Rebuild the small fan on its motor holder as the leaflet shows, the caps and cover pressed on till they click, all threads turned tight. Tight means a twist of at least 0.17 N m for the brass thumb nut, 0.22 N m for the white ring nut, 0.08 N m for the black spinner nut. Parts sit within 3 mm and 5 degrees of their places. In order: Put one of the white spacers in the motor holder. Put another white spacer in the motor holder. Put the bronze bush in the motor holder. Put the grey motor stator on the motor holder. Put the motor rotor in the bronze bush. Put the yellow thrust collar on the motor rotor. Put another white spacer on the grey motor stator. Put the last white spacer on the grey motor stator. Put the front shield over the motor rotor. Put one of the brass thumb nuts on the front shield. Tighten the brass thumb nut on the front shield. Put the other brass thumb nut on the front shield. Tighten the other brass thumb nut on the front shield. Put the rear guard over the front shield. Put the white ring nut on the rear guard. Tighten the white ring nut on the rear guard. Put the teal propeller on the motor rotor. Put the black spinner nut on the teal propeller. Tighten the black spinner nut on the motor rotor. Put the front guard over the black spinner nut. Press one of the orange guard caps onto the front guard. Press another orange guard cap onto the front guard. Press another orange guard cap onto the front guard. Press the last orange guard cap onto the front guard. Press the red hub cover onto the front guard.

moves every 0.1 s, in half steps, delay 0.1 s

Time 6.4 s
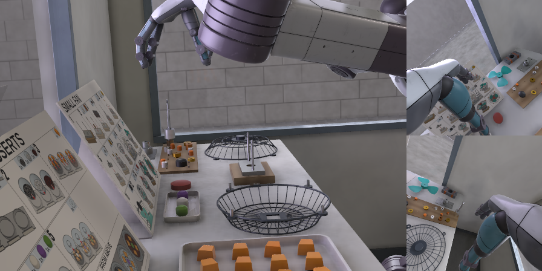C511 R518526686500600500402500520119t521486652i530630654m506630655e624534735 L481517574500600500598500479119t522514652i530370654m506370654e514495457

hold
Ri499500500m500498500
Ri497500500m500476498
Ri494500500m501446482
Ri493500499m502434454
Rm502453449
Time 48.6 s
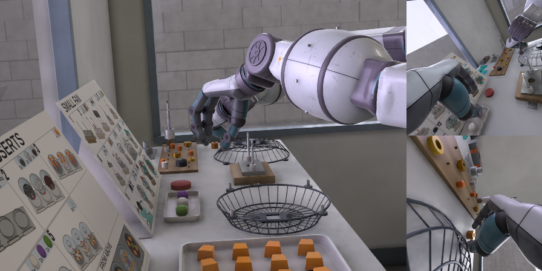C511 R501588669516569570406490532022t521526653i523584655m509553586e593523705 L503558540476594524566534433040t522472653i530412654m506412654e590528410

Rt500503500m500500503
Rt500503500m500500503
Rt500503500m500500503
Rm500500503
Rm500501502
Rm500501502
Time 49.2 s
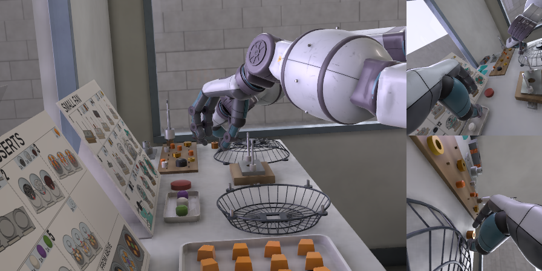C511 R501588669516569570406490532018t522531653i523585655m509553592e593523705 L503558540476594524566534433040t522472653i530412654m506412654e590528410

R499496494m500501501
R497486484
R496476476
R494474477
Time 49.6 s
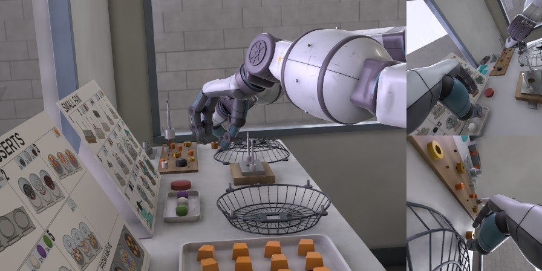C511 R501586666516570570406490531018t522531653i523585655m509554593e591522704 L503558541476594524566534433040t522472653i530412654m506412654e590528410

R495482483
hold
hold
R500500500
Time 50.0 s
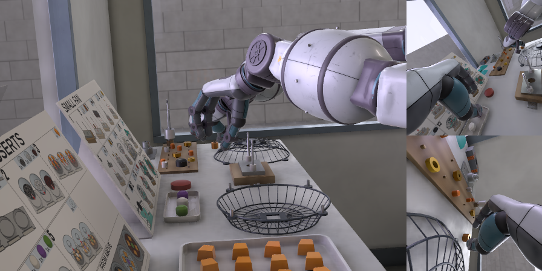C511 R500584664516569570406490532018t522531653i523585655m509554593e590522703 L503558541476594524566534433040t522472653i530412654m506412654e589528410

hold
R500500500498500498500t500502500i500498500
R503498504487492494500
R504494510474482490500e545484535
R507490515461472486500
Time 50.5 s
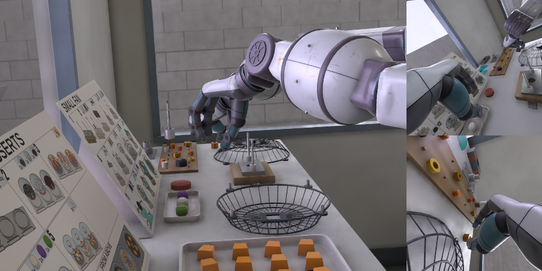C511 R500583664515574565404496527015t522533653i523583655m509554593e594521706 L503558540476594525566534433040t522472653i530412654m506412654e590528410

R507490519453464484500
R508492521447460485500
R508492521447458489500
R507492519448456493500
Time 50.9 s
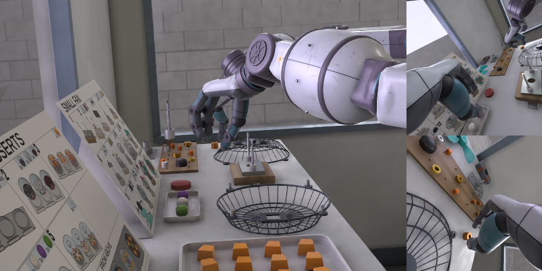C511 R501583667511590542401512500015t522533653i523583655m509554593e611519717 L503558540476594525566534433040t522472653i530412654m506412654e590528410

R507492519449454497500
R507492519449454501500
R506494521452456502500e570502527
R503494518460464505500e550500518
